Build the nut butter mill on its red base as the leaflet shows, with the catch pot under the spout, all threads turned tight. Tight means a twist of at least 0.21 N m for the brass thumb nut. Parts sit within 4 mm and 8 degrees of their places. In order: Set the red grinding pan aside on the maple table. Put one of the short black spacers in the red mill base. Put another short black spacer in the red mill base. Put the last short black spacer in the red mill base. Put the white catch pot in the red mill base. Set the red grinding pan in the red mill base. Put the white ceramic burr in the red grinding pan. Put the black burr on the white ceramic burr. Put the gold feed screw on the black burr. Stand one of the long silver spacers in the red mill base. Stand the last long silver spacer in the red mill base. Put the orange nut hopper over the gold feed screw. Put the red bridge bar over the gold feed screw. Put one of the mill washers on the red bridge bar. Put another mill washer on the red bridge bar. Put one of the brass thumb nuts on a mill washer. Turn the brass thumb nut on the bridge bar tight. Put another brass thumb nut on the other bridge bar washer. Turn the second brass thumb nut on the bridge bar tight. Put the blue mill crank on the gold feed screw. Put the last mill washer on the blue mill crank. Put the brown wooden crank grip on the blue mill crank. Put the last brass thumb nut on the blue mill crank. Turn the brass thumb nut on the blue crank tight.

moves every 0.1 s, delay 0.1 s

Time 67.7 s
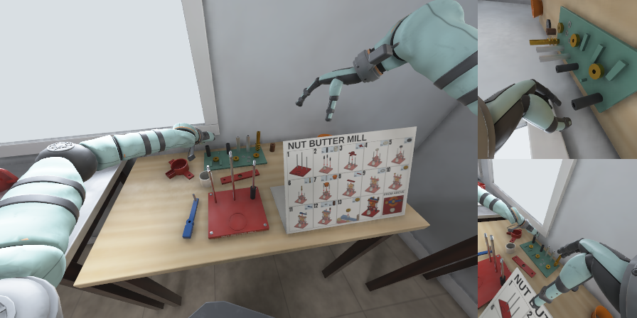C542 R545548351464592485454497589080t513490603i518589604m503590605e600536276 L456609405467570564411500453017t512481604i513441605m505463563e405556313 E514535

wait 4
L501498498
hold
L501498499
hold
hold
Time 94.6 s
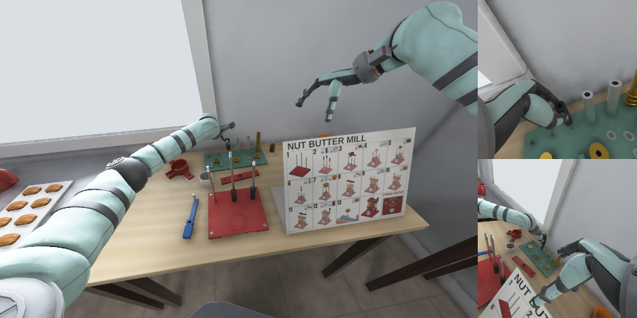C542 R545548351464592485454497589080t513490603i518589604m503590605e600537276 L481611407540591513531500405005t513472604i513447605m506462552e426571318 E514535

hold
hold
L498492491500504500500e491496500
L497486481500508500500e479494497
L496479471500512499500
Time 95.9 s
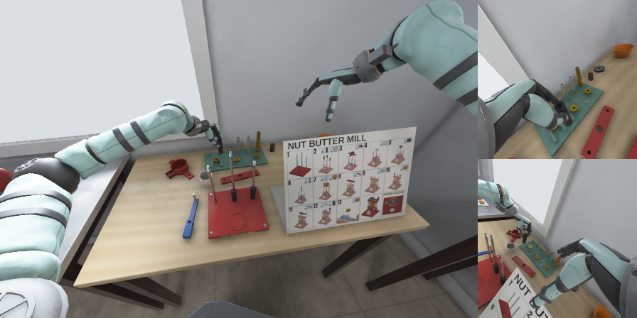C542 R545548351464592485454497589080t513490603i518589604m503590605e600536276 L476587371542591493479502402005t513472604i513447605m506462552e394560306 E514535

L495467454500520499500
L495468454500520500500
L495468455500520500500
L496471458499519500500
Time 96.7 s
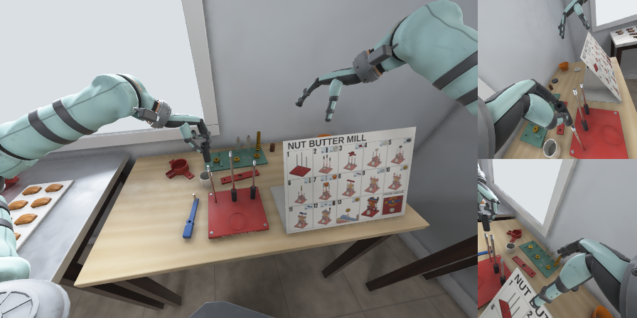C542 R545548352464592485454497589080t513490603i518589604m503590605e600536276 L471566337534591475434504425005t513472604i513447605m506462552e381547293 E514535

L500501498499501500500
hold
hold
hold
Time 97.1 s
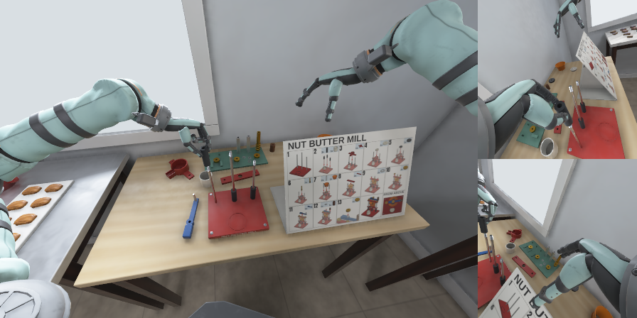C542 R545548351464592485454497589080t513490603i518589604m503590605e600536276 L471567336533590473432503427005t513472604i513447605m506462552e380547292 E514535

L501500498
L502502499500500501500
L501503499
L501504499
L500504498
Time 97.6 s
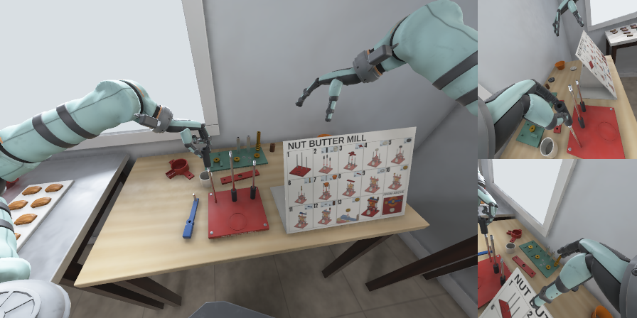C542 R545548351464592485454497589080t513490603i518589604m503590605e600536276 L472569336532591473432502427005t513472604i513447605m506462552e381548292 E514535

L500503498
hold
hold
L501499499
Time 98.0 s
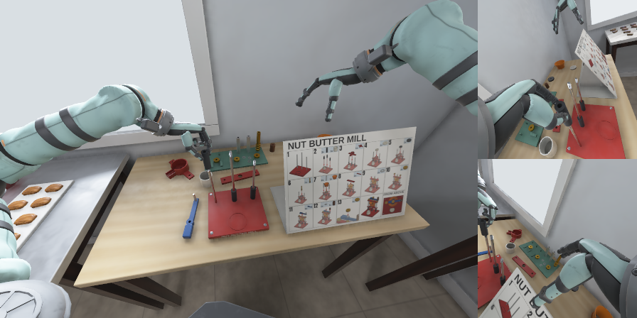C542 R545548351464592485454497589080t513490603i518589604m503590605e600536276 L472570335532591473432502427005t513472604i513447605m506462552e380548292 E514535

hold
hold
hold
L500509498
L500520498
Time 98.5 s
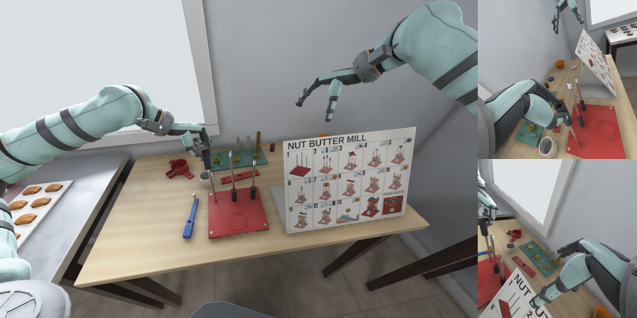C542 R545548351464592485454497589080t513490603i518589604m503590605e600536276 L472571336532591473432502427005t513472604i513447605m506462552e380548292 E514535

L500531499
L500540499
L500544499
L500545498
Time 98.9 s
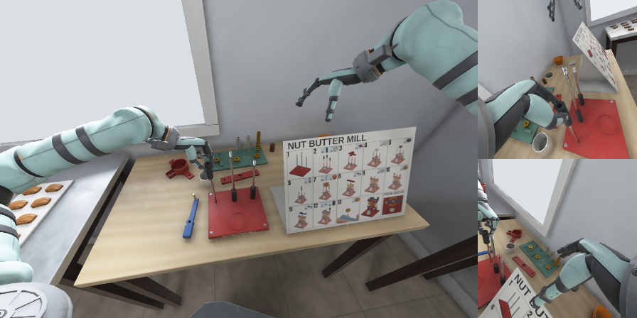C542 R545548351464592485454497589080t513490603i518589604m503590605e600536276 L472584336532591473432502427005t513472604i513447605m506462552e379554291 E514535

L501545498
L501544499
L500541498
L500534498
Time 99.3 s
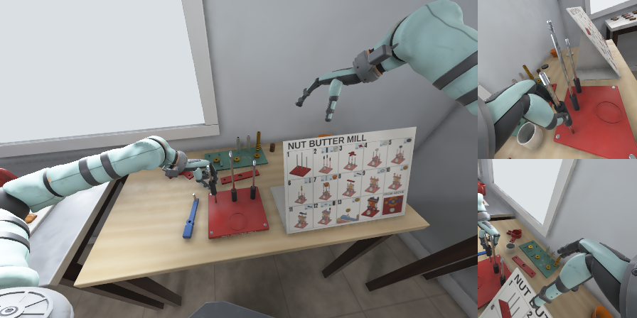C542 R545548351464592485454497589080t513490603i518589604m503590605e600536276 L472605336532591473432502427005t513472604i513447605m506462552e380565290 E514535

L500525498
L501515498t504479492i504522491
L501506499
hold
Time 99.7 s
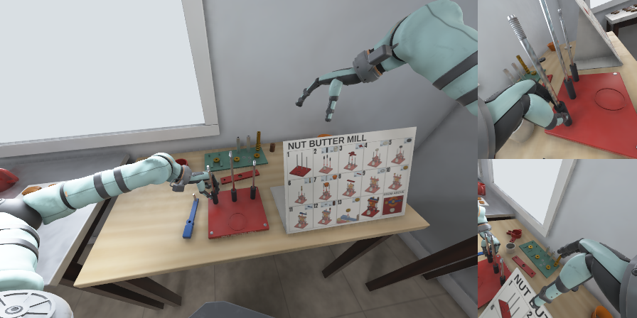C542 R545548351464592485454497589080t513490603i518589604m503590605e600536276 L472617335532591473432502427005t513472604i513447605m506462552e381572289 E514535

hold
hold
Lt503484494i503517494
Lt501494498i501506498
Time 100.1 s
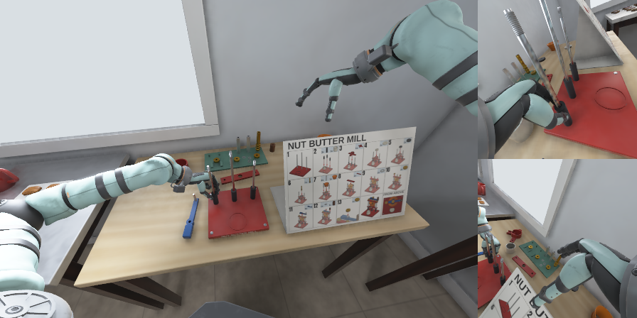C542 R545548352464592485454497589080t513490603i518589604m503590605e600536276 L472617336532591473432502427005t513472604i513447605m506462552e381573289 E514535

Lt500501500i500499500
Lt500501500i500499500
Lt500502500i500498500
Lt500502500i500498500
Lt500506500i500496500m500500502
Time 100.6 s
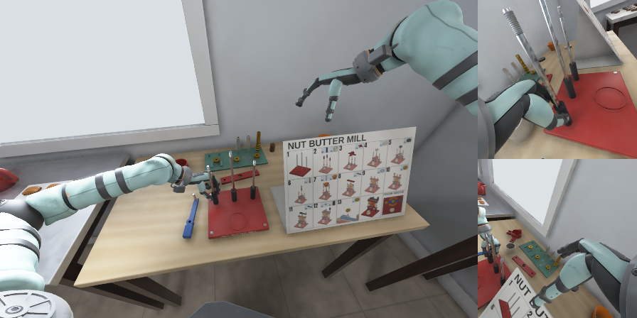C542 R545548351464592485454497589080t513490603i518589604m503590605e600536276 L472618336532591473432502427009t513475604i513444605m506462552e381573289 E514535

Lt500506500i500496500m500501505
Li500498500
Lm500500505
Lm500500505
